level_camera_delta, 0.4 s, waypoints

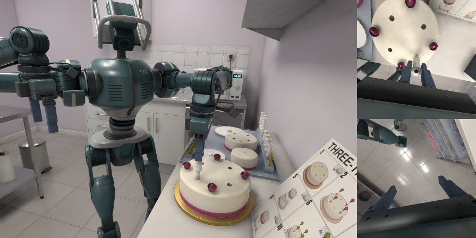R -361 185 511, 0 100 0, 76 0 -64, 110. L 72 271 519, 0 100 0, -26 1 -97, 23. Base. Camera 438, 1 30 95, 100 -4 0

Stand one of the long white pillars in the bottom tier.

L500536500500500500494 B500500500
